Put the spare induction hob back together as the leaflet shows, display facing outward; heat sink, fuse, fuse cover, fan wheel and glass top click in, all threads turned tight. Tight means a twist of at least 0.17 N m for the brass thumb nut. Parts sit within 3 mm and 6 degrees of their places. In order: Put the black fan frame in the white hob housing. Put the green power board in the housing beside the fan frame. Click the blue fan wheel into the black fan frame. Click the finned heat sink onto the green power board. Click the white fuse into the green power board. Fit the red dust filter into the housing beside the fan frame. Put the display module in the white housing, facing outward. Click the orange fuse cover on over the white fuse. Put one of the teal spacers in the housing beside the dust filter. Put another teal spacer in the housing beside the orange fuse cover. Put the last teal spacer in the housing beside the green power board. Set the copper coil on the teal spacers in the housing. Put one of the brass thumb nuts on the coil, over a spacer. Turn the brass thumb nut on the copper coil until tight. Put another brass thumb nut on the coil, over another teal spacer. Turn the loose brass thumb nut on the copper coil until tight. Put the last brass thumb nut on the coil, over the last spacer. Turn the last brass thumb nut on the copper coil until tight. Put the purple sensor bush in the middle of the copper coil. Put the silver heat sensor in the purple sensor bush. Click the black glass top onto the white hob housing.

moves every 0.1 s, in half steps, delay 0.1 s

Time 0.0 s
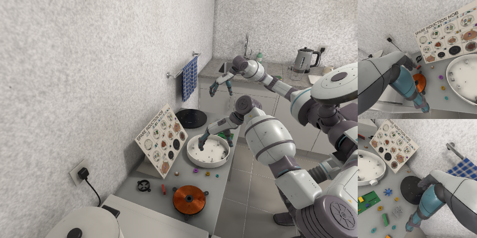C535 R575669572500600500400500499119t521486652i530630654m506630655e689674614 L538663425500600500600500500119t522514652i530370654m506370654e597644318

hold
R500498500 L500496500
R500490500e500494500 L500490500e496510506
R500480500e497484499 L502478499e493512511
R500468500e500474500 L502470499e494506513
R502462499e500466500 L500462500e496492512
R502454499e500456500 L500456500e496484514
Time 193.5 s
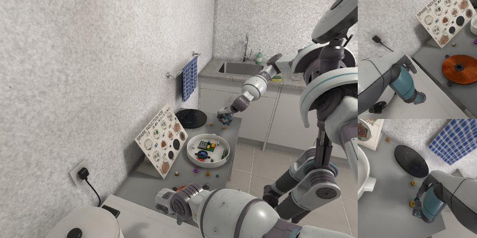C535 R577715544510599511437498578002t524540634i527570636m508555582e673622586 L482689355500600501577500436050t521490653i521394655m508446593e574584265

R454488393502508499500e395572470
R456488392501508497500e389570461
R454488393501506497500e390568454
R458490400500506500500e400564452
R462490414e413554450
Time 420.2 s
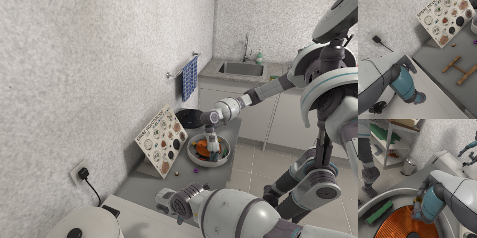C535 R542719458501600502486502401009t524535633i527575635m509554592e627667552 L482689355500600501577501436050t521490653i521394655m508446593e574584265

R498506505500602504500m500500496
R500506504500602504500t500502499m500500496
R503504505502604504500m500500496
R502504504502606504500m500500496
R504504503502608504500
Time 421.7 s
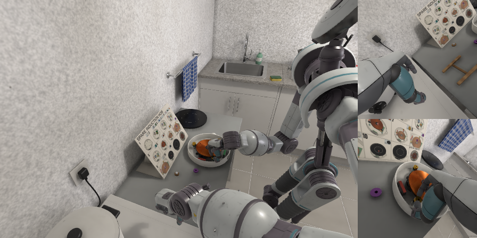C535 R544720460499600500474500596008t525537632i527576636m509555579e654706472 L481689355500600501577501436050t521490653i521394655m508446593e574584265

hold
hold
R502500499t499501500i501496498m500501500
Rt499500500i500499500m500501500
Rt500499500i500501500m500499500
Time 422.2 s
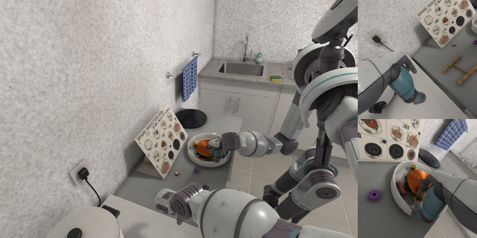C535 R544720460500600501476499597009t525537633i527576636m509555579e653706469 L482689355500600501577500436050t521490653i521394655m508446593e574584265

R502500499m500499500
Rt500499500i500501500
Rt500498500i500501500
R502502499500504500500t500496500i499504500
R500502500500500500500t500498500i499505499e506500484
R498502501499464498500m500500503e524502533
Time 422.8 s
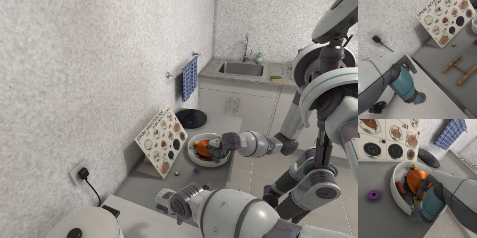C535 R544720460500600502477498597013t525534632i526579636m509555579e653706469 L482689355500600501577501436050t521490653i521394655m508446593e574584265

R498502501501420497500t500501501m500500504
R500502504502394499500e547494652
R500502504499388498500
R499502503497388499500t499500500e529466674
R496500500496388500500
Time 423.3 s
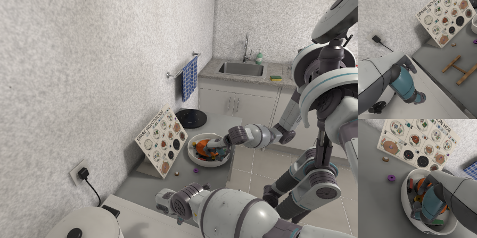C535 R544720460501600503422499563014t525534633i526583635m509555583e660705493 L482689355500600501577500436050t521490653i521394655m508446593e574584265

R497500499496388500500m500499504
R497500499495388498500m500500507
R498500501495388498500m500500507
R496500502495390498500m500501505
R496500502495394498500
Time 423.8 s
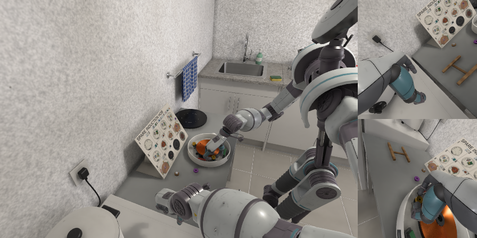C535 R543720459500600504405501470014t525534633i526583635m509554590e657689534 L482689355500600501577501436050t521490653i521394655m508446593e574584265

R496500500496398495500
R499502498496398495500
R501506497497398495500e407448528
R501506497499396494500
R502508495501392493500
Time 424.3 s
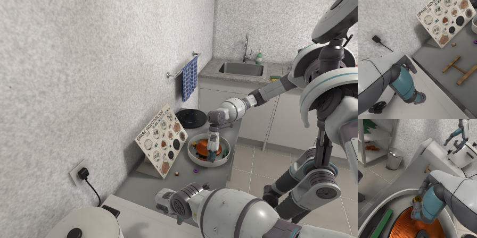C535 R542719459498600502475502403013t525534633i526581634m509555592e637670553 L482689355500600501577500436050t521490653i521394655m508446593e574584265

R502508495501388493500i499503502
R505508496502388495500i499504503
R504508498502416495500
R502506499505458496500i499505503
Ri499505503
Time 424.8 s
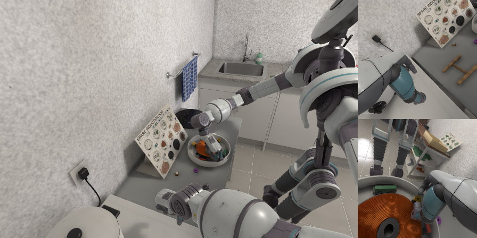C535 R542719458499600499553500415013t525534633i526580634m509555592e611663547 L482690355500600501577500436050t521490653i521394655m508446593e574584265

Ri499505503
Ri499504503m499500501
R504508500503502501500t499504500i500498501
R502508499503510501500t500505500i501496500
R503508501503510501500t500502500i501495500
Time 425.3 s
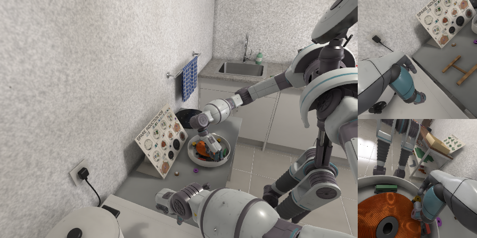C535 R542719458500600501556500417012t524535633i526580635m508555593e609662546 L482689355500600501577500436050t521490653i521394655m508446593e574584265

Rt500499500i500496500
Ri500496501
Rt501502500i500499500
R499508503501528502500t501504499i500499499m501500497
R497508504501570502500m501499496
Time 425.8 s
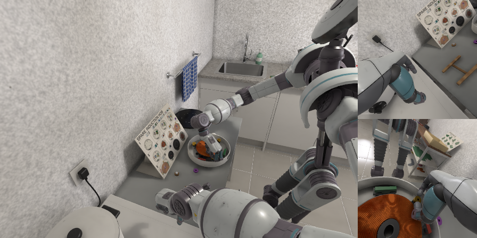C535 R542719458500600501552501415010t524535633i527576635m508555593e610663547 L482689355500600501577501436050t521490653i521394655m508446593e574584265

R500508504501598502500m500500496
R502506504501608502500m500500496
R502506504500606504500
R501506502500602504500m500500497
R501506502500600504500
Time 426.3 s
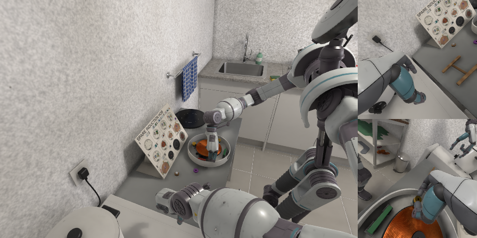C535 R542719459501600502470502405008t523536633i527576634m509555586e631668553 L482689355500600501577501436050t521490653i521394655m508446593e574584265

R501504502500602504500e597558461
R503504501500604504500
R503502501503606505500i500498500m500500499
R502502499504608505500
R502500499504610505500m500500498
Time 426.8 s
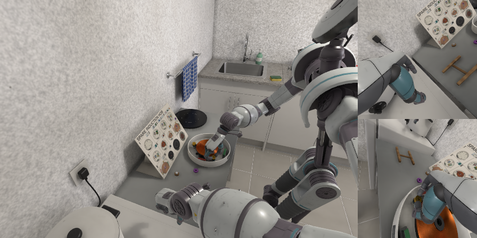C535 R542720460501600500406501465008t523537632i526576635m509555584e653683542 L482689355500600501577501436050t521490653i521394655m508446593e574584265

R502500499504610503500t501504499i501495499m500500498e534582347
R504500498504610503500t501505499m500501497
R504502498505610502500i501494498e497558334
R504502498505610502500t502506498m500501498
R504502498505610502500m500500498e468530336
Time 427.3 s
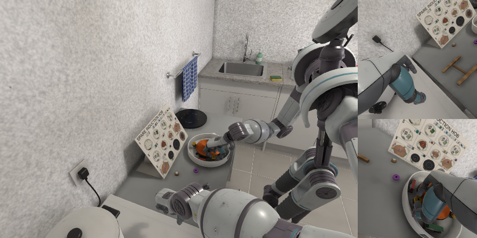C535 R543720460500600499418501557008t524537633i527576636m509556581e661702504 L482689355500600501577501436050t521490653i521394655m508446593e574584265

R503502496504610500500
R503500496504592500500
R501500497504554500500
hold
R500502500
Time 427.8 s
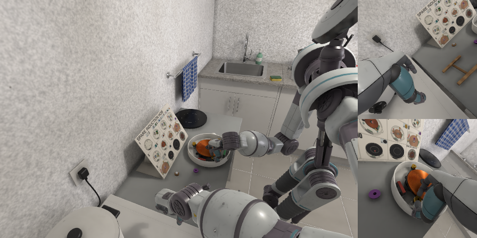C535 R544720460499600501476499597008t524538632i526576636m509555579e654706470 L481689355500600501577501436050t521490653i521394655m508446593e574584265

hold
Rt500503500i501496498
R500500500t500501500i500499500
Rt500499500i500501500
hold
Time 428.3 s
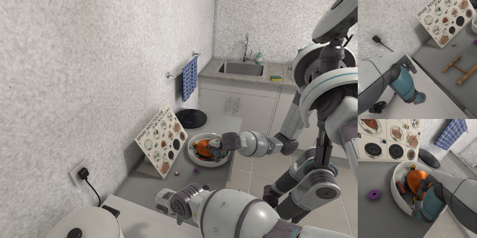C535 R544720460500600501476498597008t524537633i527576636m509555579e653706469 L482689355500600501577501436050t521490653i521394655m508446593e574584265

Rt500498500i500501500
Ri500502500
R500500500500502500500t500496500i499504500
R499502498500506500500t500497500i499504500m500500501e500500482
R501502497500492500500t500499500i499503499m500499507e509502496
R500502500501448497500m500498509e530504559
R500502504501408497500t500501501m500500507
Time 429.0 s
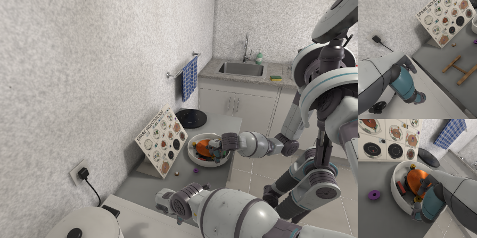C535 R544720459500600501475499597015t524533632i526582636m509555582e653706468 L482689355500600501577500436050t521490653i521394655m508446593e574584265

R498502505499392498500m500500504e547488657
R499502503497390499500
R498502501497388499500e525460676
R497500499497388499500m500500502
R496500500496388500500m500500502
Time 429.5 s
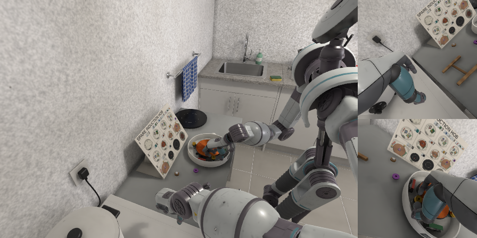C535 R543720460501600503409500541013t524534633i526582635m509554589e662702504 L482689355500600501577501436050t521490653i521394655m508446593e574584265

R497498499495388498500m500500502
R498500501495388498500m500500502
R498500501494390496500
R496500500494394496500
R496498500494398496500
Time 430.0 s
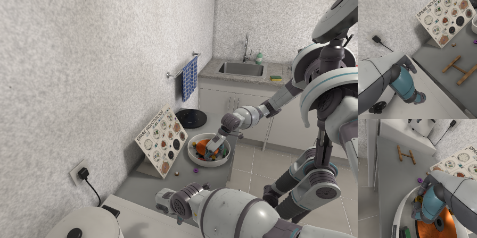C535 R543720459500600505411502455013t524534633i526582635m509554592e652683542 L482689355500600501577500436050t521490653i521394655m508446593e574584265

R500502496496400495500e413438545
R500506496497400495500i500501501
R502508495499394494500
R503508496501390493500
R505508496502388495500i499503503
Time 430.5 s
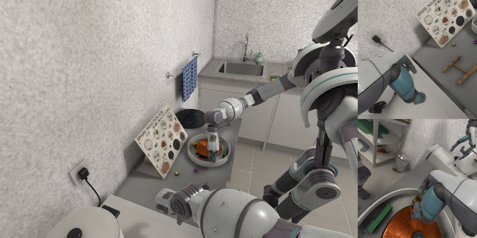C535 R542719459498600502490501401012t524534633i526580634m509554593e630667553 L482689355500600501577500436050t521490653i521394655m508446593e574584265

R502508495502392495500i499504503
R503508496502426495500i499505503
R504508498505468496500
R504508500i499506503
hold
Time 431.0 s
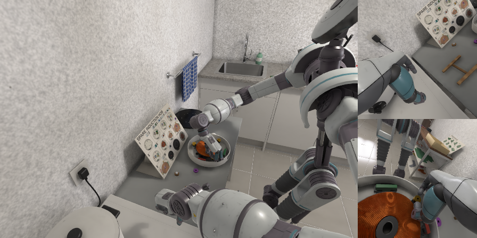C535 R542719458500600500557500418012t524534633i526580634m509554593e610662546 L481690355500600501577500436050t521490653i521394655m508446593e574584265

Rt500502500i499502502
R502508499503506501500t500505500i500497501
R502508499503512501500t500502500i500496501
Rt500500499i500496501
Ri500496500
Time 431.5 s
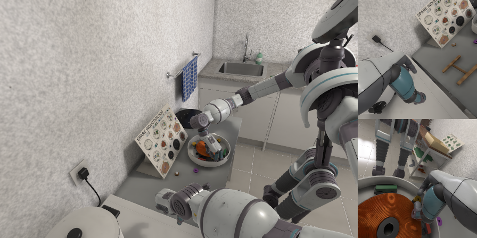C535 R542719458501600501554500416010t524536634i526578635m509554593e610662547 L482689355500600501577500436050t521490653i521394655m508446593e574584265

Ri501495500
R500508500503506501500t501502500i500499500
R501508502503540501500t501504499i501498499m500500498
R499508503502580504500m500500496
R500508504502602504500i500499499
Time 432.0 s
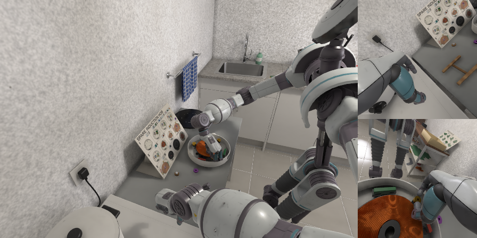C535 R542719458501600501544501410009t524535633i527575635m509554592e613663548 L482689355500600501577501436050t521490653i521394655m508446593e574584265

R500506504500608504500m500500496
R501506502500606504500
R501506502500602504500i500498500m500500497
R501506502500600504500e598552478
R503504501500602504500
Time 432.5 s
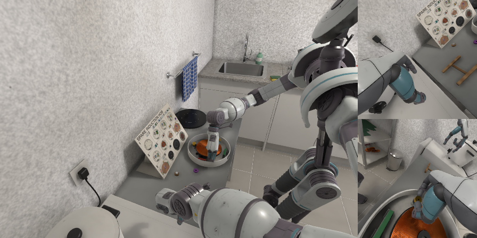C535 R542719459501600502465502406008t524536633i527576634m509554587e638670553 L482689355500600501577501436050t521490653i521394655m508446593e574584265

R503504501500604504500
R503502501502608504500i500497499m500501498
R502502499502610504500
R502502499504610505500t501503499i501496498m500501497
R504500500504608505500t501505499i501494498m500500497
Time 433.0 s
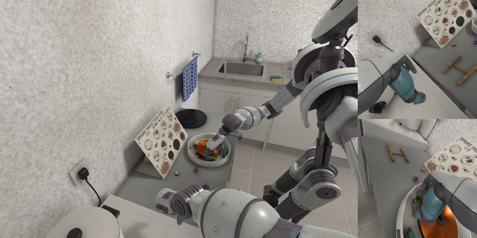C535 R543720460501600500402501480008t524537633i526576635m509555584e657689534 L482689355500600501577501436050t521490653i521394655m508446593e574584265

R504500500504610503500m500500497e511566336
R504500498505610502500m500500497
R504502498505610502500m500501498e473538334
R503502496504610500500
R503502496504608500500e453512343
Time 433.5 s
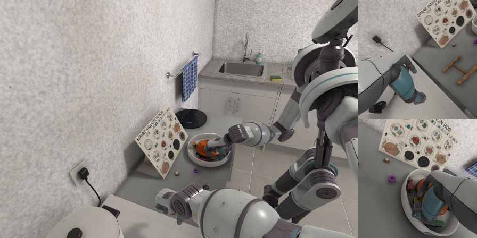C535 R543720460500600500428500569008t524537633i527576635m509555579e660705493 L482689355500600501577501436050t521490653i521394655m508446593e574584265

R503500496504582500500
R503500496504542500500
hold
hold
hold
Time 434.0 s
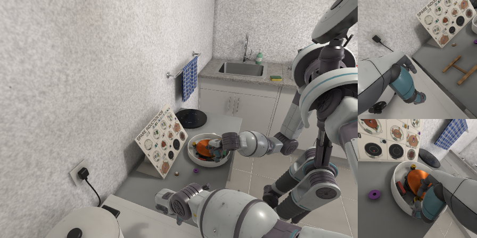C535 R544720460499600501476499597008t524537633i526576636m509556579e653706469 L481689355500600501577500436050t521490653i521394655m508446593e574584265

Rt500502500i500497499
R502500499t499500500i500501500
Rt500499500
Ri500501500
Rt500498500i500501500
Rt500497500i500502500
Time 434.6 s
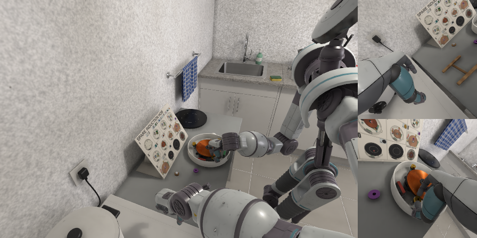C535 R544720460500600502476498597009t524537633i526577636m509556579e653706469 L482689355500600501577501436050t521490653i521394655m508446593e574584265

R500500500500504500500t500496500i499504500e500500482
R500502500500500500500t500498500e507500481
R499502498499464498500i500503499m500499506e524502537
R499502503501420497500m500499507
R498502505499394498500t500500501i500501500m500499506
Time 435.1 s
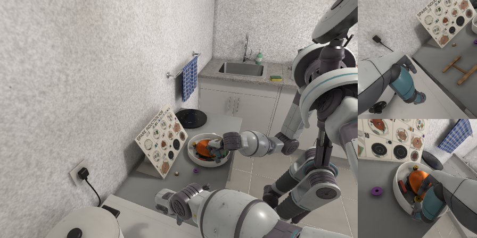C535 R544720459500600501468499595014t524534633i526582636m509555581e654706470 L481689355500600501577501436050t521490653i521394655m508446593e574584265

R498502505497388499500e543482668
R498502501498388501500
R498500501498388501500m500500502
R497500499497388499500m500500504e496436676
R497498499495388498500m500500504
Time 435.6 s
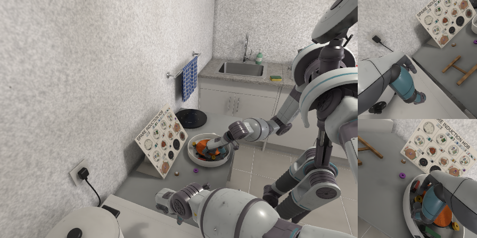C535 R543720460500600504402500519014t524534633i526583636m509554588e662700509 L482689355500600501577501436050t521490653i521394655m508446593e574584265

R498500501494388496500m500500503
R498500501494390496500m500500502
R496500502494394496500m500500502
R496500500494396496500
R498502496496398495500e416434552
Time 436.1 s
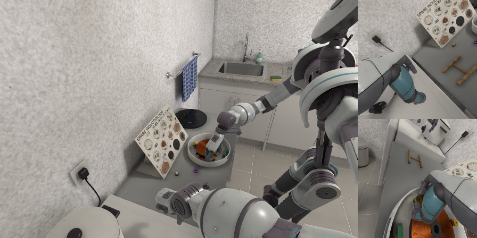C535 R542720460499600504423502437014t524534634i526582635m509554592e649679546 L482689355500600501577500436050t521490653i521394655m508446593e574584265

R500506496497398495500
R503506496499396494500
R503508496499392494500
R504508494501390493500
R503508496502388495500i499504502
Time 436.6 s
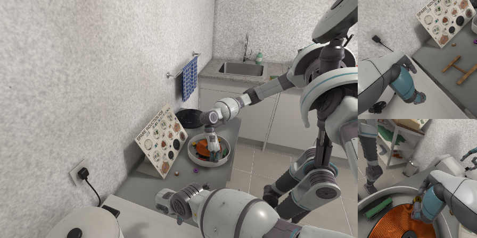C535 R542719459498600501503501400013t524534634i526580634m509554593e626666552 L482689355500600501577500436050t521490653i521394655m508446593e574584265

R503508496503414496500i499504503
R504508498503456496500i499505503
Ri499505503
hold
R503508501504500500500t500501500
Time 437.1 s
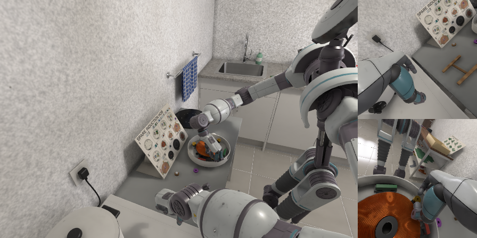C535 R542719458500600500558500418013t524534634i526580634m509554593e609662546 L482689355500600501577500436050t521490653i521394655m508446593e574584265

R502508499504504500500t500504500i500498502
R502508499503510501500t500505500i500497501
R502508499503512501500t500500499i500496501
Rt500500499i500496500
Ri500496501
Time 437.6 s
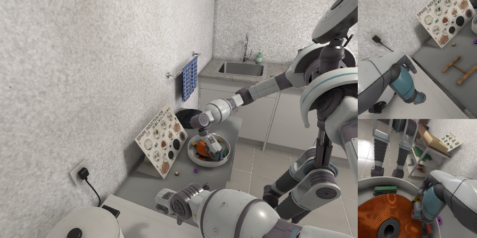C535 R543719458501600501553500415011t524534634i526577635m509554593e610662547 L482689355500600501577500436050t521490653i521394655m508446593e574584265

Ri500496501
R499508503501526502500i500496501
R499508503501568502500t500502499i500499499
R498508505502598504500t501504498i501499498m500500498
R500508504502608504500i500498499m500499496
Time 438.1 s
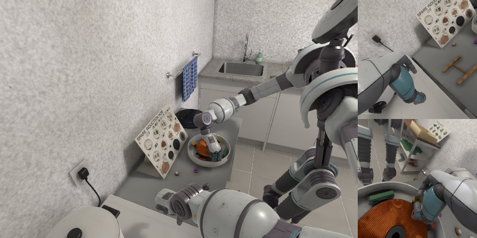C535 R542719458501600501525501403009t523535633i527574635m509554593e616664549 L482689355500600501577501436050t521490653i521394655m508446593e574584265

R500506504500608504500
R502506504500606504500m500500496
R504506503500604504500t501502499m500500497e601548486
R503506501500604504500
R504504500502604504500m500501497
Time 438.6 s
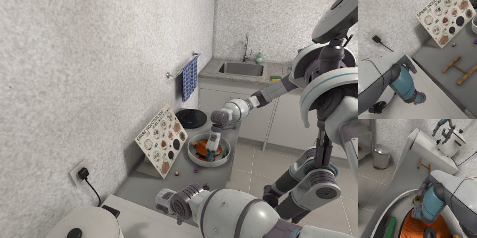C535 R542719460501600501437502422008t524536633i526575635m509554587e641672552 L482689355500600501577501436050t521490653i521394655m508446593e574584265

R504504500502606504500
R504502498502608504500
R504502498502610504500
R504502498504610505500
R505502497504610503500
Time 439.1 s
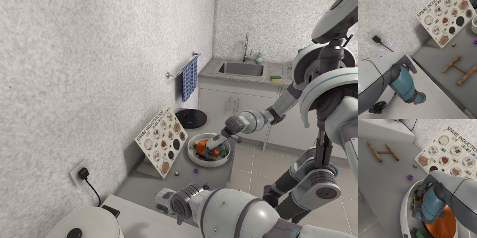C535 R543719460501600499400501505008t524537633i526576636m509555584e659692528 L482689355500600501577501436050t521490653i521394655m508446593e574584265

R505502497505608502500e498556331
R503502496505608502500i501495497
R503502496505610502500t500501500e464526338
R505502496504610500500
R505502496504590500500
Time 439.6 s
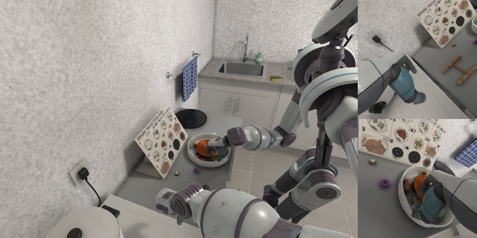C535 R544720460499600500447500585008t524537633i526576635m509555584e659705486 L482689355500600501577501436050t521490653i521394655m508446593e574584265

R502502495504550498500m500500499
Rt500502500i501494498
Rm500500498
Rt501503499i501493497m500500497
Rt500502499i500496498m500500499
